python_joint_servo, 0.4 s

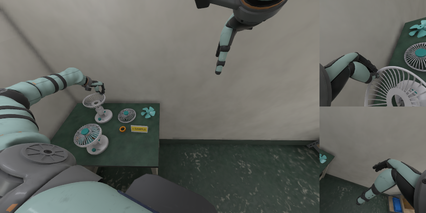R joints 137 48 -89 104 -109 96 -125, 405 -3 531, 0 0 -100, 100 0 0, 81, tips 13 -10 103, 18 89 104, 3 90 105. L joints 33 86 -47 64 126 -47 -19, 468 615 178, -3 2 -100, -100 9 4, 0, tips 13 -33 103, 17 -42 105, 3 -42 105. Torso joints 335. Base. Camera 89 33 665, 62 26 -74, 38 -93 -1
right.servo_j([2.387, 0.844, -1.549, 1.814, -1.903, 1.678, -2.185])
right.gripper.move(0.081)
right.move_thumb(0.013, -0.010, 0.103)
right.move_index(0.018, 0.089, 0.104)
right.move_middle(0.003, 0.090, 0.105)
left.servo_j([0.580, 1.495, -0.828, 1.110, 2.203, -0.826, -0.328])
left.gripper.move(0.000)
left.move_thumb(0.013, -0.033, 0.103)
left.move_index(0.017, -0.042, 0.105)
left.move_middle(0.003, -0.042, 0.105)
torso.move(0.335)
base.move(0.000, 0.000, 0.000)

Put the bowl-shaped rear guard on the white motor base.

right.servo_j([2.388, 0.845, -1.548, 1.816, -1.903, 1.679, -2.184])
left.servo_j([0.584, 1.414, -0.849, 1.043, 2.139, -0.801, -0.337])
left.move_thumb(0.018, -0.065, 0.083)
left.move_index(0.016, -0.021, 0.092)
left.move_middle(0.005, -0.028, 0.097)
